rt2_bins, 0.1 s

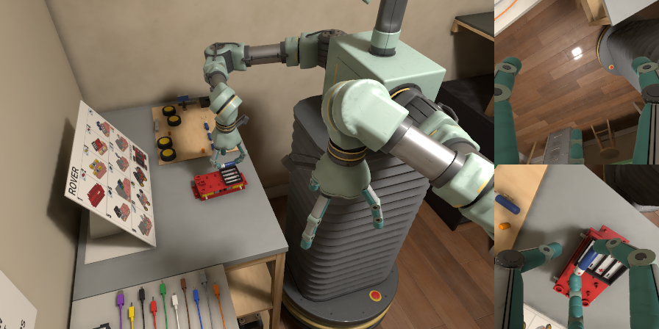R 431 -125 71, 1 -17 -99, -6 98 -17, 50, tips 0 -30 145, 30 15 146, -31 16 147. L 333 370 313, 0 0 -100, 0 -100 0, 142, tips 0 82 147, 71 -41 147, -71 -41 147. Base. Camera 596 734 825, -20 -72 -67, -96 29 -2

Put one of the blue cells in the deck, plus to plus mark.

0 127 128 125 128 126 130 192 128 128 128 128 128 128 128 128 128 128 128 128 128 128 128 0 128 128 128 128 128 128 128 128 128 128 128 128
